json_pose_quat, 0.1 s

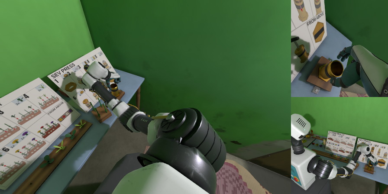R 555 -412 121, 0 0 -100, 17 -99 0, 59, tips 16 10 125, 24 84 125, 6 84 126, -10 40 66, -22 39 59. Base. Head -56 47. Camera 70 -53 644, 34 -57 -75, -83 -56 5
{"arm": {"position": [0.555, -0.412, 0.121], "rotation": [0.001, 0.996, 0.086, 0.001], "gripper": 0.059, "thumb": [0.016, 0.010, 0.125], "index": [0.024, 0.084, 0.125], "middle": [0.006, 0.084, 0.126], "ring": [-0.010, 0.040, 0.066], "little": [-0.022, 0.039, 0.059]}, "base": [0.000, 0.000, 0.000], "head": [-0.979, 0.821]}

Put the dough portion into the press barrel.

{"arm": {"position": [0.557, -0.406, 0.145], "rotation": [0.006, 0.994, 0.108, 0.010], "thumb": [0.016, 0.009, 0.125], "index": [0.024, 0.085, 0.125], "middle": [0.006, 0.085, 0.126], "little": [-0.021, 0.039, 0.059]}}
